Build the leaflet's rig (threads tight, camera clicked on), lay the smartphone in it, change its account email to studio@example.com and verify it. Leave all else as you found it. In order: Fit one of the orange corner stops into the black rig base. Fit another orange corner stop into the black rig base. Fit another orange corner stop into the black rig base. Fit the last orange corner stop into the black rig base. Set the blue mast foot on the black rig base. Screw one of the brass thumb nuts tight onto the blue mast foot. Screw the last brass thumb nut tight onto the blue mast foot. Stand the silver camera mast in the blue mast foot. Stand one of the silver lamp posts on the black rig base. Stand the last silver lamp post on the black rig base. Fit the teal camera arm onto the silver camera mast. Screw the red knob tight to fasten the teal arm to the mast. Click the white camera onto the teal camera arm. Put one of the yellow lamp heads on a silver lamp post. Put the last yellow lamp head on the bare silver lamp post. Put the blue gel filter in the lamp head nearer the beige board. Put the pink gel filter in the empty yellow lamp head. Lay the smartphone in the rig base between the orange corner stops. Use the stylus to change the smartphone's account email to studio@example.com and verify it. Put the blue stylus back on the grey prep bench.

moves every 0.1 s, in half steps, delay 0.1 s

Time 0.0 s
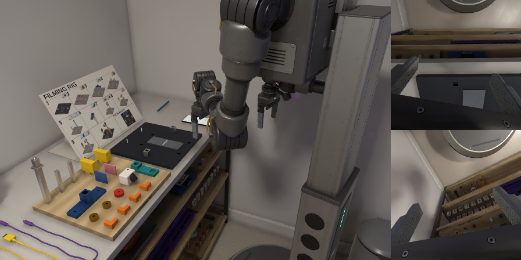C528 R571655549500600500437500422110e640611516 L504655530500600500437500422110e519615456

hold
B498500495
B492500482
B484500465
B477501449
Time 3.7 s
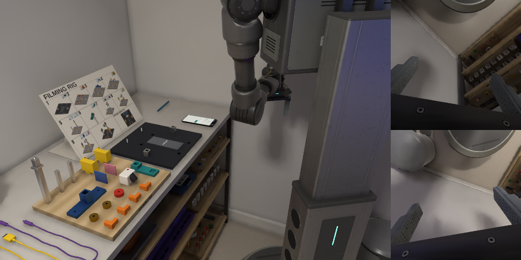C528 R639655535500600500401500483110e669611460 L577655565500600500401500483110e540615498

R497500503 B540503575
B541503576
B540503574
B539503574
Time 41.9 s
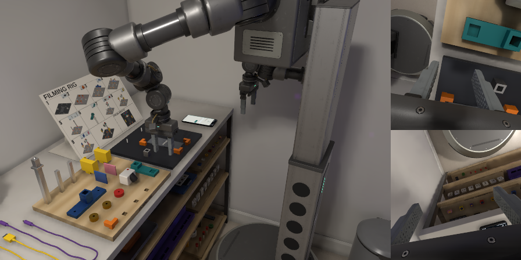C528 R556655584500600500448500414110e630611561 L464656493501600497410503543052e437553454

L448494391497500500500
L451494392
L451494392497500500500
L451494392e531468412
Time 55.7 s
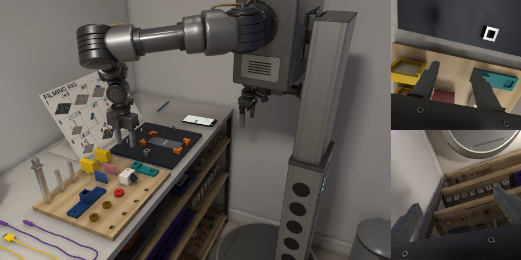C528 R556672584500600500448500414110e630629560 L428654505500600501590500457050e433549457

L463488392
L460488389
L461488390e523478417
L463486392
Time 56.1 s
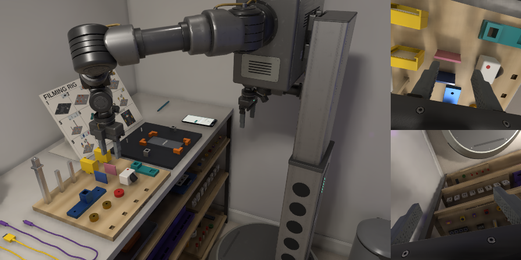C528 R556672584500600500448500414110e630629560 L419651481500600501590500457050e436546436

L461486393499500501500
L461488393
L464490399
L471504417
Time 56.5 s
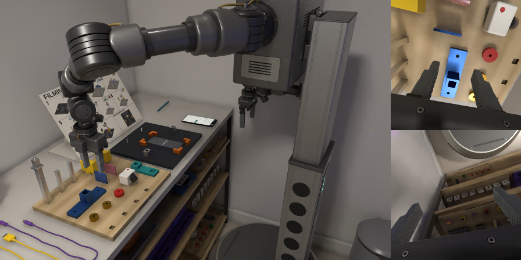C528 R556672584500600500448500414110e630629560 L411648458500600500590500457050e441543421

L477522439
L487536466
L493540484
L500528497
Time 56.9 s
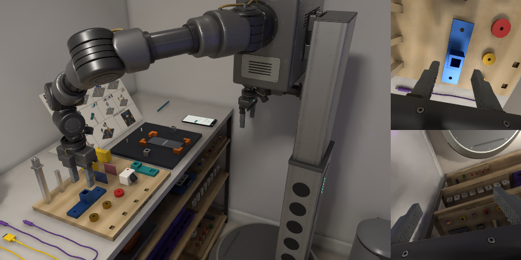C528 R556672584500600500448500414110e630629561 L407653447500600500590500457050e444545415

L500510500
hold
hold
hold
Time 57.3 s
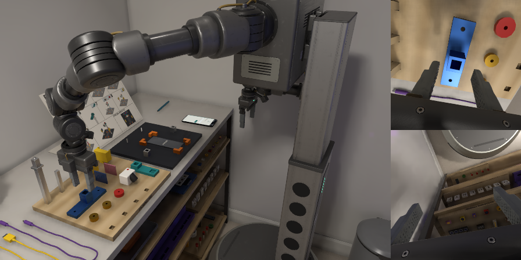C528 R556672584500600500448500414110e630629561 L407656446500600500590500457050e444547416

hold
L500500503
hold
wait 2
L500516500
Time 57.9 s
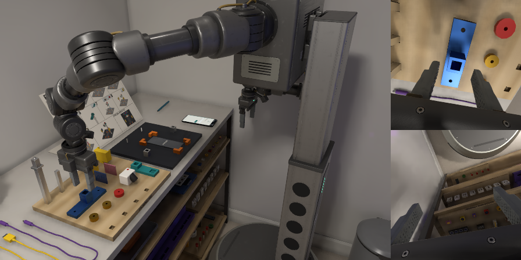C528 R556672584500600500448500414110e630629561 L407656447500600500590500457050e444547416

L500532497
L500536497
L499534499
L500532500
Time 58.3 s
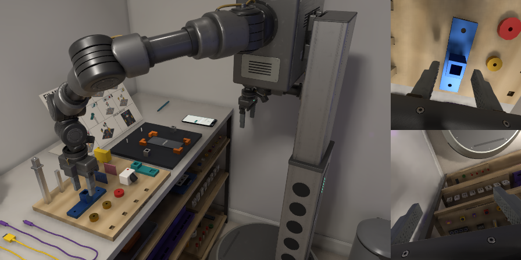C528 R556672584500600500448500414110e630629561 L407661446500600500590500457050e443550418

L501528501
L500516500
hold
hold
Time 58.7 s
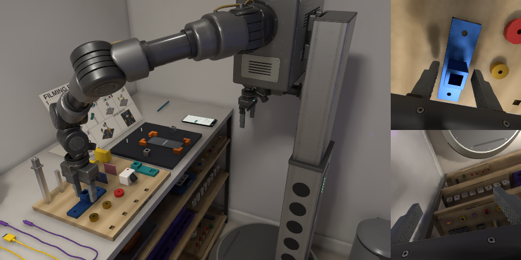C528 R556672584500600500448500414110e630629561 L407667447500600500590500457050e442553420

L501498501500498500460
L501498501500498500460
L500500500500500500460
L500500500500500500461
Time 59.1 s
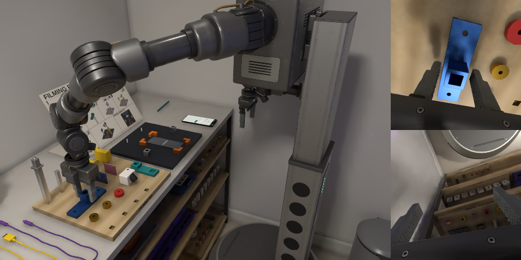C528 R556672584500600500448500414110e630629561 L407667447500600500591500458039e442553420

hold
hold
hold
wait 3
L500474500
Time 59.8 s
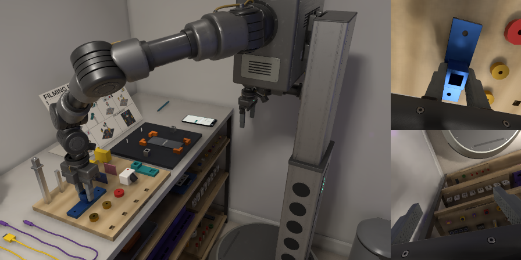C528 R556672584500600500448500414110e630629561 L407667447500600500591500458028e442553420

L500448503
L503428511e502456484
L508428526
L512446558
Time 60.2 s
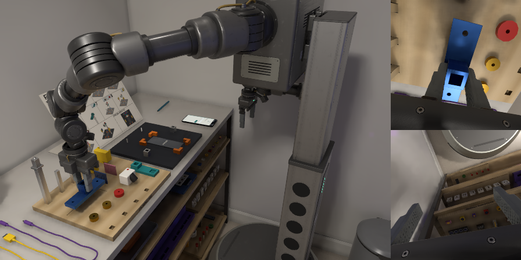C528 R556672584500600500448500414110e630629561 L407656448500600500591500458028e443548418

L515470588
L519486609
L522490621
L524490624
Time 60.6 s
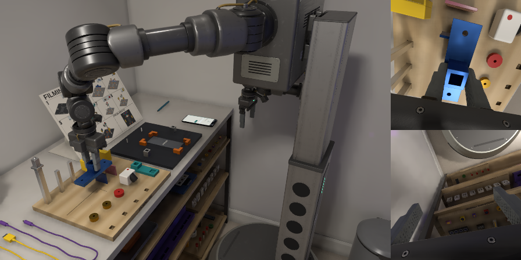C528 R556672584500600500448500414110e630629561 L411650467500600500591500458028e440544424

L526488625
L524490621e475494599
L523490622e481496601
L522488623
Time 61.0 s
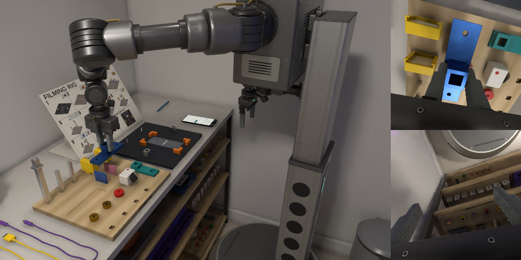C528 R556672584500600500448500414110e630628561 L416648493500600500591500458028e434544443

L523490625500502500500
L524490624
L524488621
L522488621
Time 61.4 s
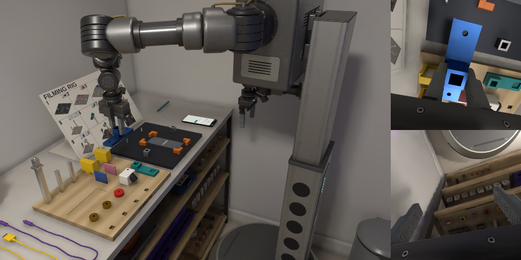C528 R556672584500600500448500414110e630628561 L421646520500600500590500457028e433545467

L522490621
L523496616
L521506605
L515534577
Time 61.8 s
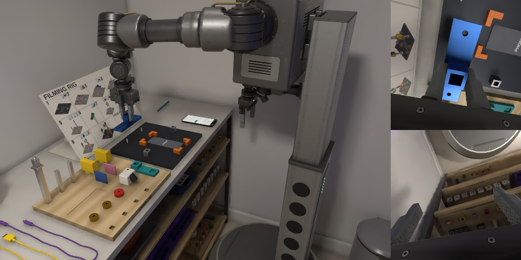C528 R556672584500600500448500414110e630628561 L426645545500600500590500457028e437546490

L509556547
L504562521
L499552504
L499530499
